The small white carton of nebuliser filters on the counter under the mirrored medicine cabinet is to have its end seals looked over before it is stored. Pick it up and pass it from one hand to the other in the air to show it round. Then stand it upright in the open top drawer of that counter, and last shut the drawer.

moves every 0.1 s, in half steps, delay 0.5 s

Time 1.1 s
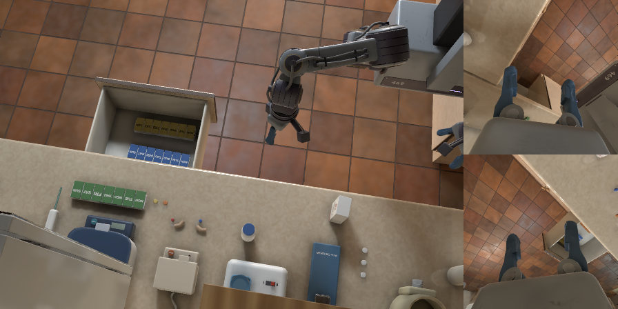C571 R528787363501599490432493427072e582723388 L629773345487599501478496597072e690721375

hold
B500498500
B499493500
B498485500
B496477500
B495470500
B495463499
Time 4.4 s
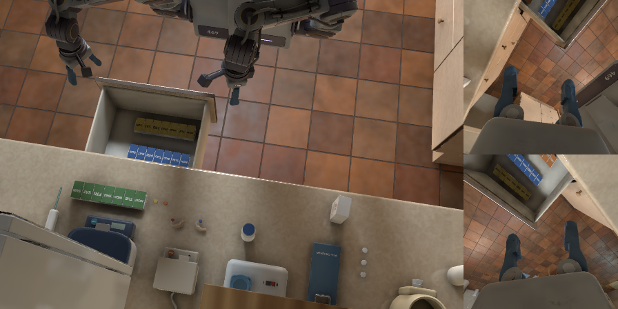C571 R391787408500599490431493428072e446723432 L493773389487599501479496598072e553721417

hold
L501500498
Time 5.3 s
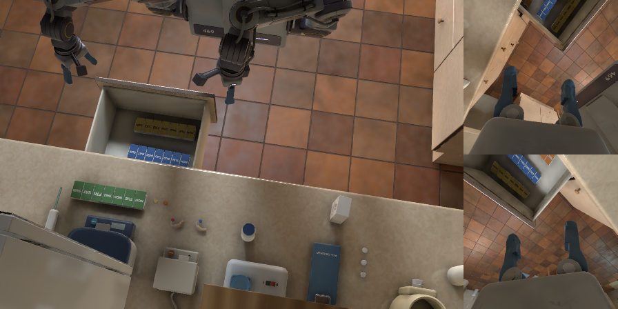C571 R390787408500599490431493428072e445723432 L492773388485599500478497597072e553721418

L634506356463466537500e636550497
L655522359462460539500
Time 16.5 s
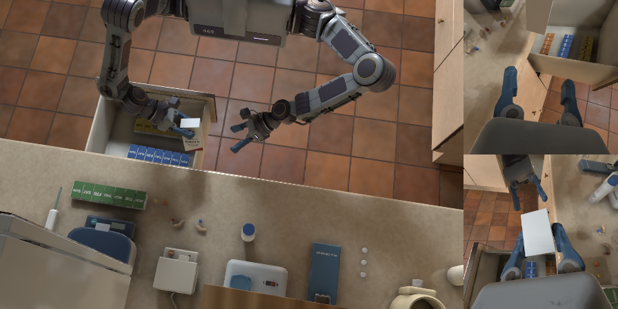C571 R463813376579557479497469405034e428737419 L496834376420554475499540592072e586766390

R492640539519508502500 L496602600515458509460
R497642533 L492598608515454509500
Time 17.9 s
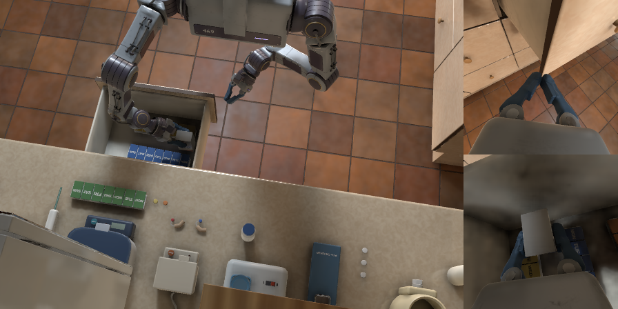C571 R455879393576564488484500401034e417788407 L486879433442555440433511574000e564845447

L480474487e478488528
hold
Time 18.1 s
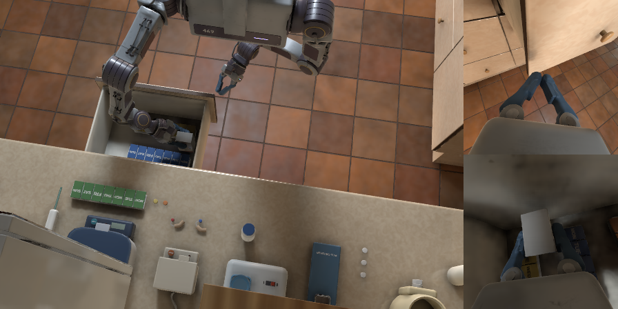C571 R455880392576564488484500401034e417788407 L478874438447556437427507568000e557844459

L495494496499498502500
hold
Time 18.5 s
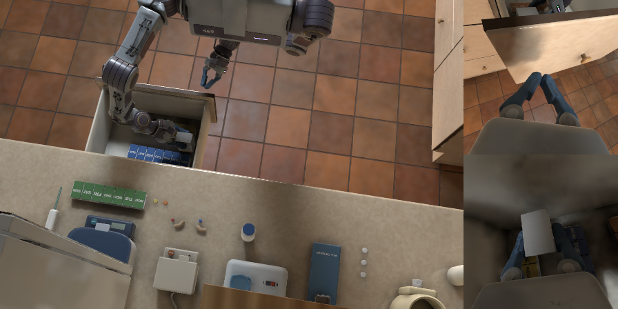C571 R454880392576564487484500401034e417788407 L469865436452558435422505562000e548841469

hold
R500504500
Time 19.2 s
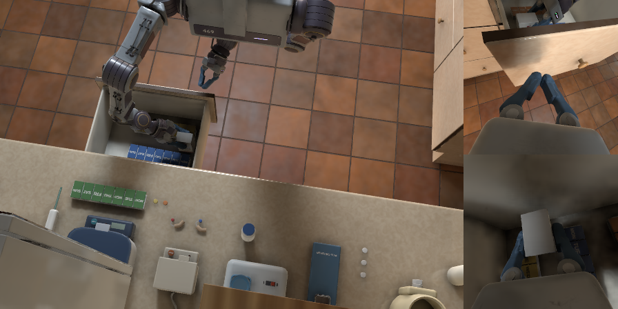C571 R454880392576564487484500401034e417788407 L468864436452558434421504561000e548840470

R500500500
hold
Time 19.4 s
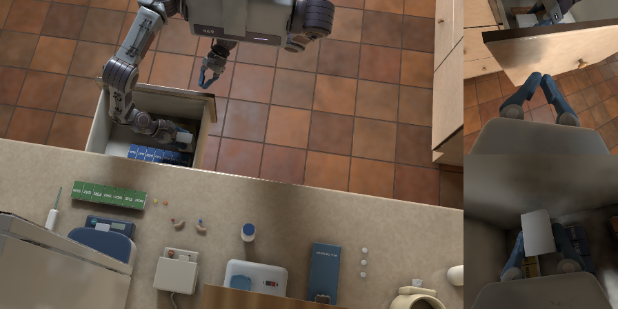C571 R454882392576564488484500401034e417789407 L468864435452558434421504561000e548840470

hold
hold
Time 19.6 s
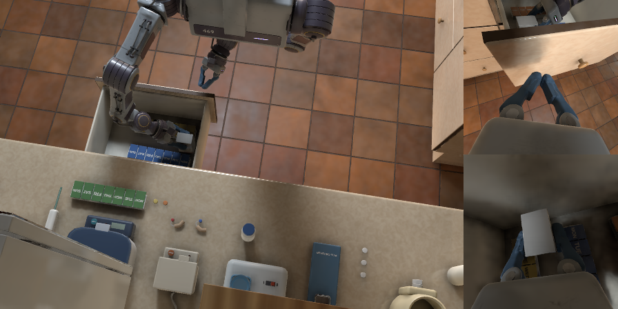C571 R455882392576564488484500401034e417790407 L468864436452558434421504561000e548840470

hold
hold
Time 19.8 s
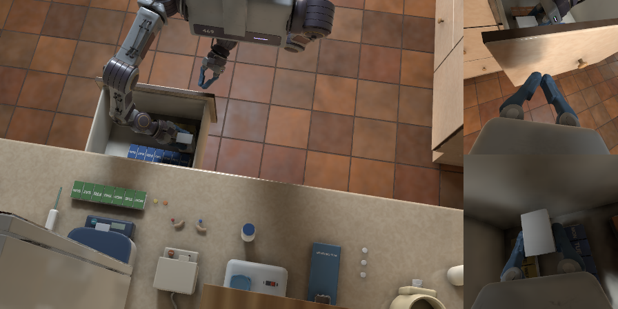C571 R454882392576564488484500401034e417790408 L468864435452558434421504561000e548840470

R500500500500500500521
hold
hold
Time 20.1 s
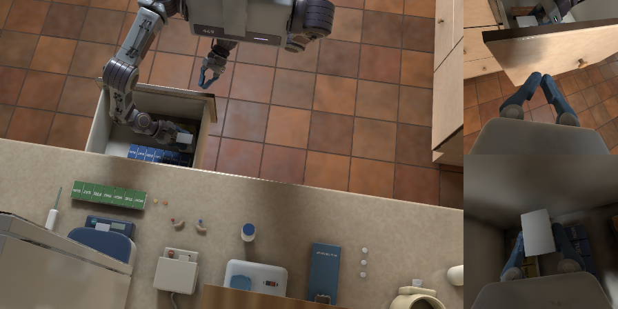C571 R455882392576564487484500401034e417790407 L468864435452558434421504561000e548841470

hold
hold
hold
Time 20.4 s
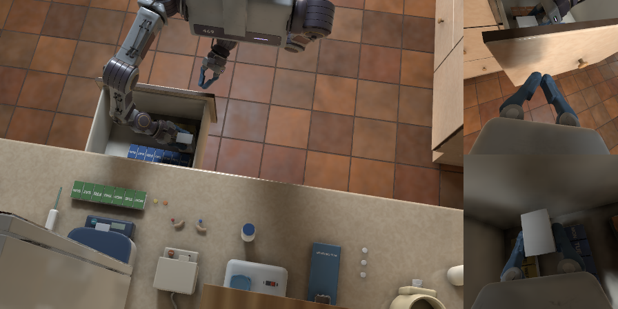C571 R455882392576564487484500401035e417790407 L468864435452558434421504561000e548840470

hold
R500494500
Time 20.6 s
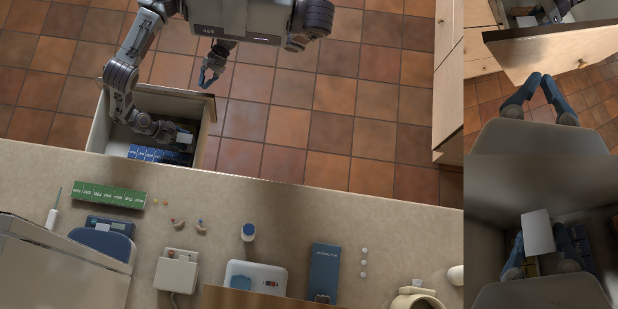C571 R455882392576564487484500401047e417790407 L468864435452558434421504561000e548840470

R500484500
R500460500
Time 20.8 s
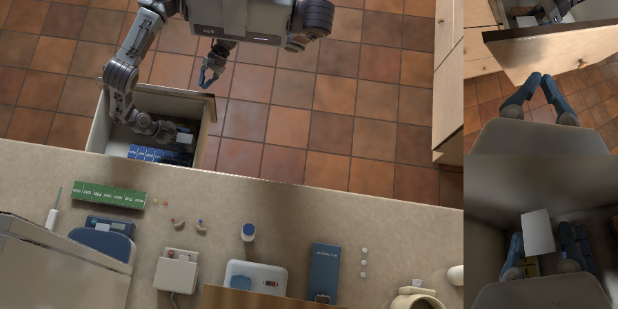C571 R455882392576564487484500401056e417790407 L468864435452558434421504561000e548840470

R500434500
R497406500
R494386501500500500516
R489376501
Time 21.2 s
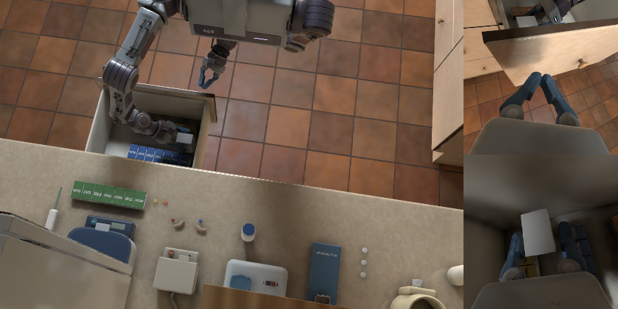C571 R455882392576564487484500401056e417789407 L468864435452558434421504561000e548840470

R482372504e508380519
R469374507
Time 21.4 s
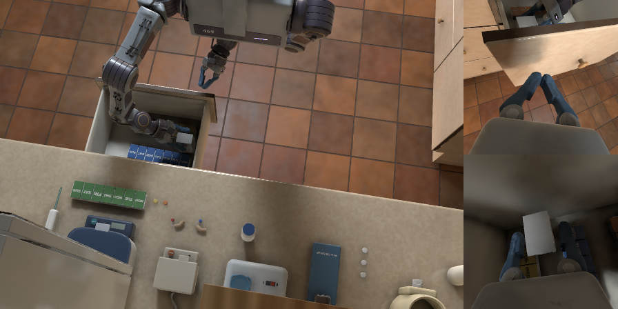C571 R455880392576564487484500401056e417788407 L468864436452558434421504561000e548840470

R460378509
R453392509
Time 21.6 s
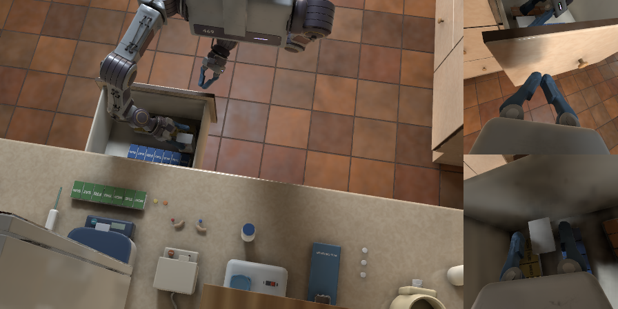C571 R454871392575564487483500401056e417776406 L468864435452558434421504561000e548840470

R451410510
R461436508
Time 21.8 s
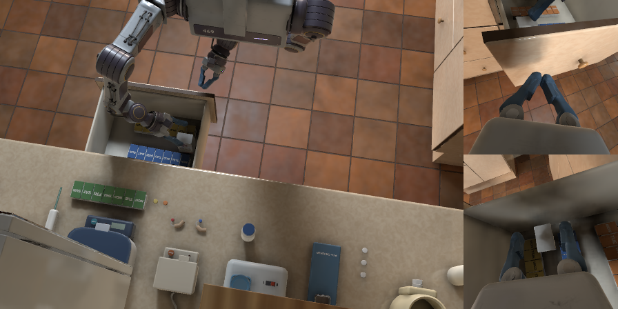C571 R453861392575565487483499401065e418766408 L468864435452558434421504561000e548840470

R474460505
R486480502
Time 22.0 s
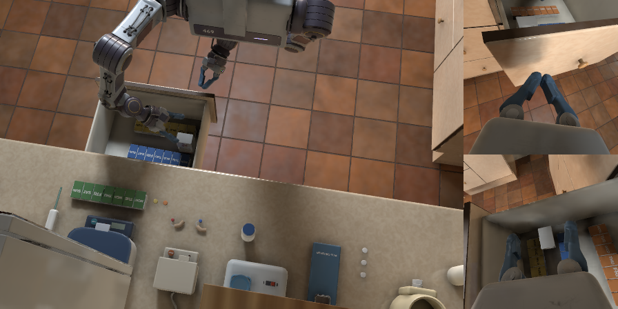C571 R451851393575565487483499401072e418757411 L468864435452558434421504561000e548840470

hold
hold
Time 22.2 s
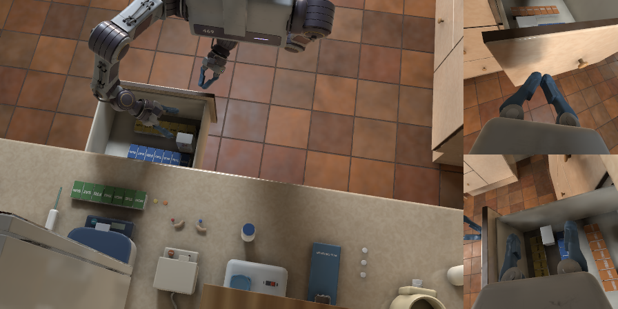C571 R447842394575565487483499401072e417750414 L468864435452558434421504561000e548840470

hold
hold
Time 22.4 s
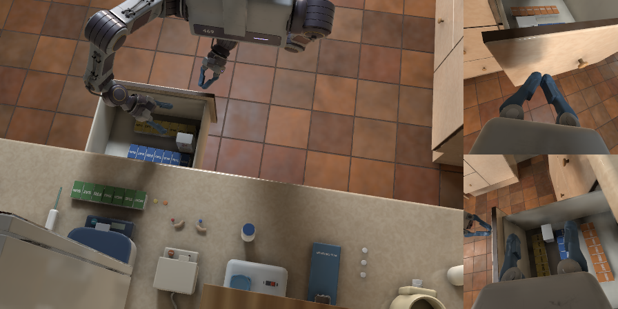C571 R443837394575565487483499401072e417747417 L468864435452558434421504561000e548840470

L500500497e501498508
L499500489e503496510
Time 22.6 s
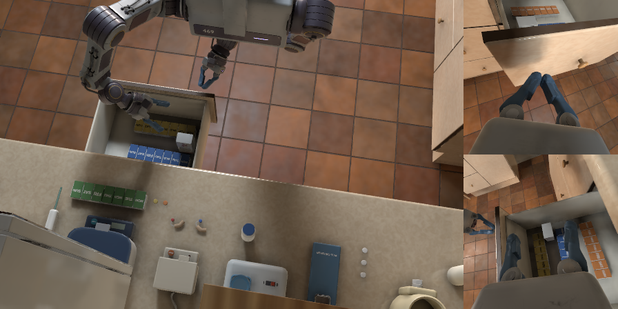C571 R442835395575564487483500401072e416747417 L468864435452558434421504561000e548840470

L497500478e501498508
L494500462499500502500e500498503
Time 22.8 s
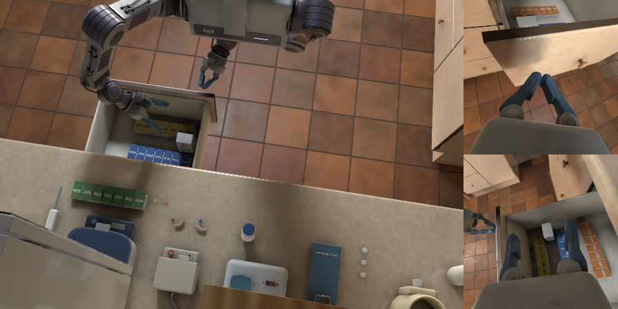C571 R442835395576564487483500401072e416747417 L468864435452558434421504561000e548840470

L492500445e497500498
L489500429e493506482
L486498411496500502500e488512463
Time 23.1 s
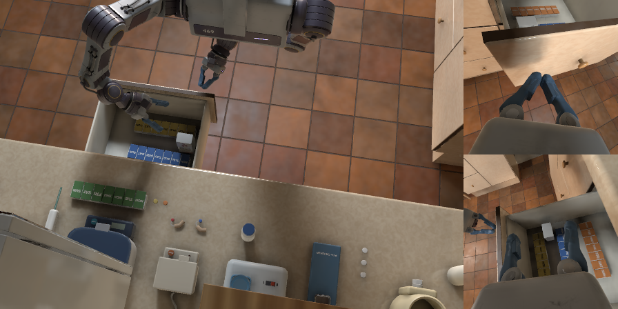C571 R442835395576564487483500401072e416747417 L468864435452558434421504561000e548840471

R500500500 L483498391e484518442
L481498374495498504500e482520423
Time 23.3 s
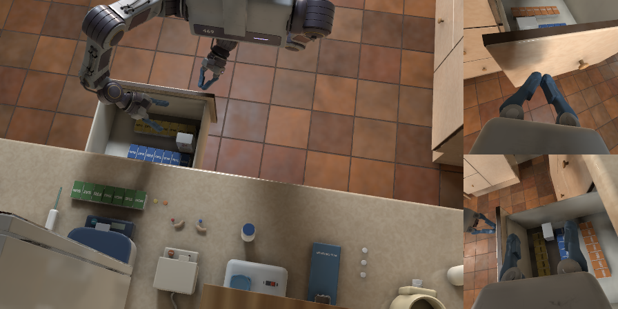C571 R442835395576564487483500401072e416747417 L468864433452558434421504561000e548840471

L482496367
L481496364495498504500
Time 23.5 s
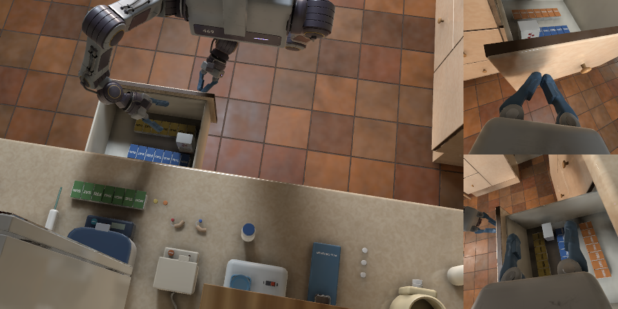C571 R442835395576564487483500401072e416747417 L467864430452557434421504561000e548840471

L481496361
L481496358495498504500e478500420
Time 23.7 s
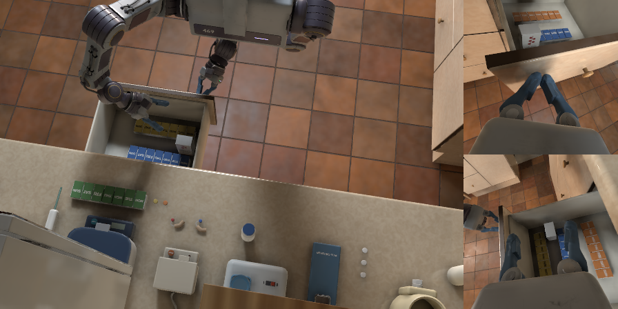C571 R442835395576564487483500401072e416747417 L466864422452557433421504561000e546841467

L481496358e478496424
L482496360495496504500e475492428
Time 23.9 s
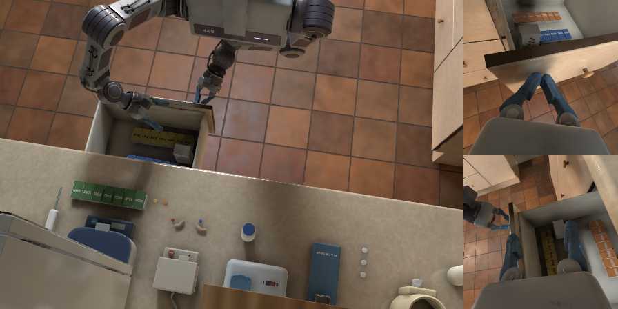C571 R442835395576564487483500401072e416747417 L464864412452556433421504561000e545843460

L482496367e478488417
L484496374496498502500e483484411
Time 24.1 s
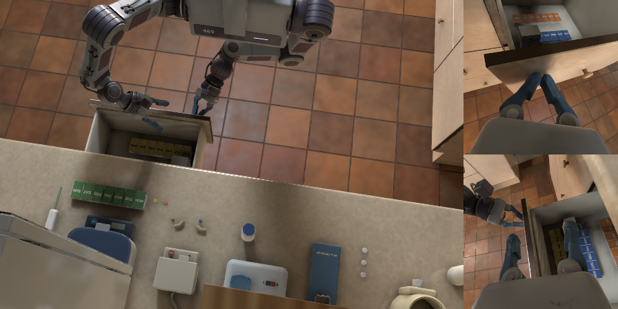C571 R442835395576564487483500401072e416747417 L462864402451555432420504560000e543844453

L486496388496498502500e491480410
L489496403e496478416
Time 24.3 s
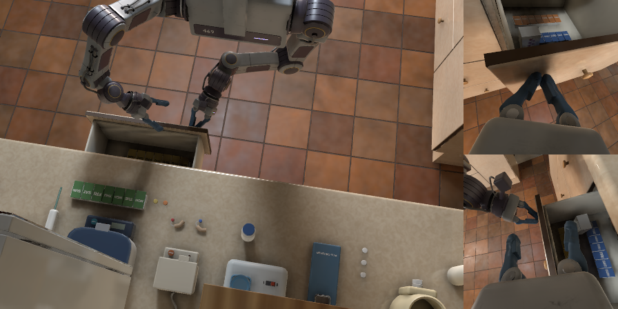C571 R442835395576564487483500401072e416747417 L460864391451554431420504560000e541844447

L492496425e496480436
L494498445
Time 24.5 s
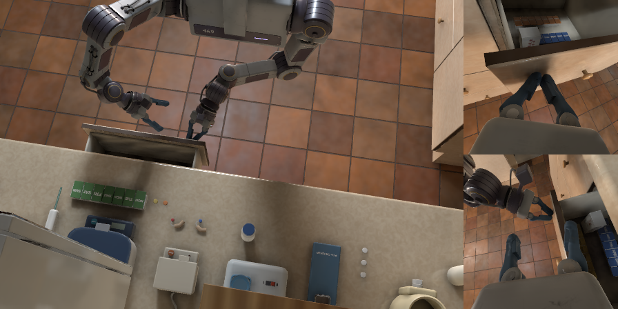C571 R442835395576564487483500401072e416747417 L459864383451553431420504560000e540843444

L497498465499500502500
L499498479
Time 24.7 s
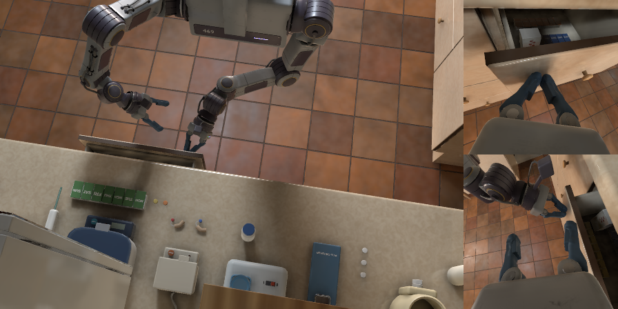C571 R442835395576564487483500401072e416747417 L457864372451552430419505559000e538842437

L498498486
L499500489
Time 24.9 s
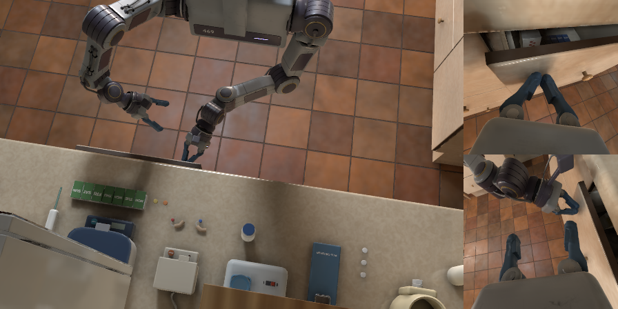C571 R442835395576564487483500401072e416747417 L456864363452551429419505559000e537840428

L500500490
L499500492
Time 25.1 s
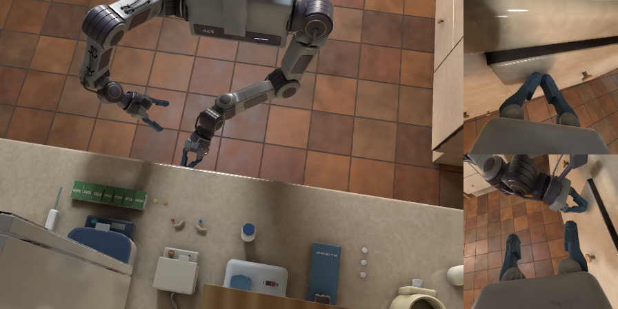C571 R442835395576564487483500401072e416747417 L455864359452551429419505558000e537839425

L499500492
L499500492
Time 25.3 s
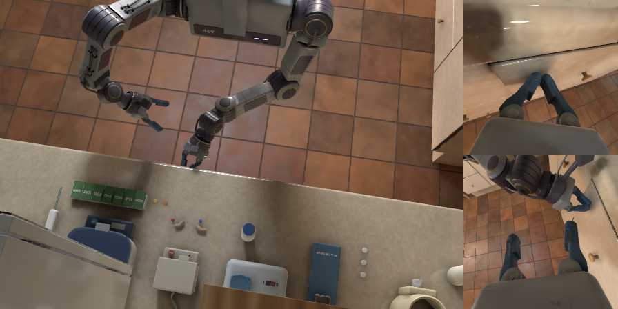C571 R442835395576564487483500401072e416747417 L455864357451551429419504559000e537839425

L499500492
L501500493
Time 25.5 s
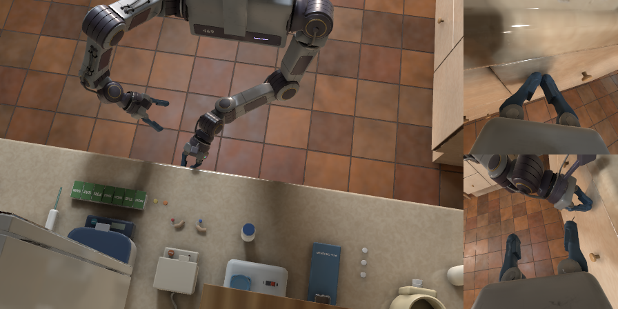C571 R442835395576564487483500401072e416747417 L455864357451551429419504559000e536838424

L499500494
L499500494
